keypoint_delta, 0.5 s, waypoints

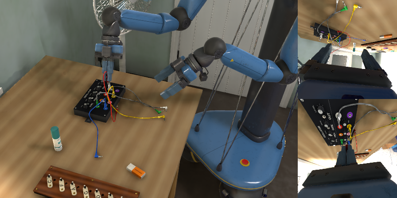R -131 744 1008, -6 83 -55, 99 -2 -14, 7. L 69 721 934, -77 62 -17, 18 -5 -98, 94. Camera 867, 2 64 77, 100 -3 0

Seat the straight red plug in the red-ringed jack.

R490543512503500498490501500 L499500500501500500501500500
